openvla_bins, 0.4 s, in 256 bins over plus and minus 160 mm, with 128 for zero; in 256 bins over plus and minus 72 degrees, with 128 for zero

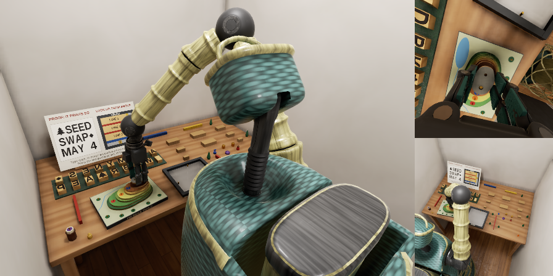R -285 158 988, -5 87 49, 67 39 -63, 39. Base. Camera 740, 5 -87 -49

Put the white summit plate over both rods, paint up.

128 136 132 128 128 128 60 128 128 128
